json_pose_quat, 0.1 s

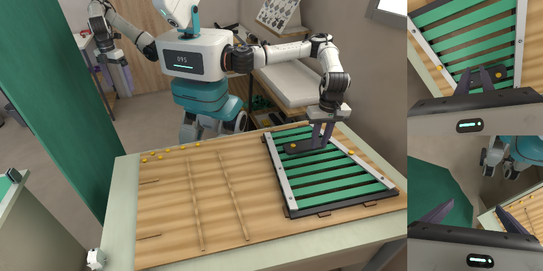R 310 -250 266, 0 0 -100, 0 100 0, 128. L 176 601 99, 0 1 -100, 50 -87 -1, 27. Base. Camera 928 592 724, -64 -43 -64, -49 87 -10
{"right": {"position": [0.310, -0.250, 0.266], "rotation": [0.000, 0.000, 1.000, 0.000], "gripper": 0.128}, "left": {"position": [0.176, 0.601, 0.099], "rotation": [0.006, -0.966, -0.258, -0.001], "gripper": 0.027}, "base": [0.000, 0.000, 0.000]}

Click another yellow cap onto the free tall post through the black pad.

{"right": {"position": [0.311, -0.250, 0.266]}, "left": {"position": [0.200, 0.552, 0.099], "rotation": [0.000, -0.966, -0.258, -0.001]}}
